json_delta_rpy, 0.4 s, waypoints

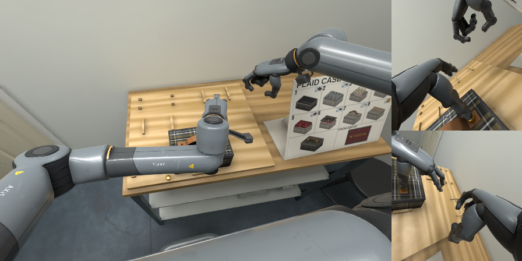R 528 -328 212, 0 0 -100, 76 65 0, 21, tips 17 20 108, 26 72 109, 6 44 74, -13 40 66. L 491 -182 153, 31 -16 -94, -90 28 -34, 96, tips 17 13 122, 29 -106 123, 6 -107 124, -13 -40 67. Base. Head -13 55. Camera 121 -16 651, 56 -13 -82, -22 -98 0

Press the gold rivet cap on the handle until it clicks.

{"right": {"position": {"x": -0.1, "y": 0.1, "z": 0.1}, "thumb": {"thumb_x": 0.1, "thumb_y": 0.1, "thumb_z": 0.0}, "index": {"index_x": -0.1, "index_y": 0.1, "index_z": 0.0}, "middle": {"middle_x": 0.0, "middle_y": 0.0, "middle_z": 0.1}, "ring": {"ring_x": -0.2, "ring_y": 0.4, "ring_z": -0.7}}, "left": {"position": {"x": -0.3, "y": 0.6, "z": -6.3}, "thumb": {"thumb_x": 0.1, "thumb_y": 0.0, "thumb_z": 0.3}, "index": {"index_x": 0.0, "index_y": -0.1, "index_z": 0.0}, "middle": {"middle_x": 0.0, "middle_y": -0.2, "middle_z": 0.0}, "ring": {"ring_x": 0.2, "ring_y": -0.1, "ring_z": -0.4}}, "head": {"pan": 0.1, "tilt": 0.0}}
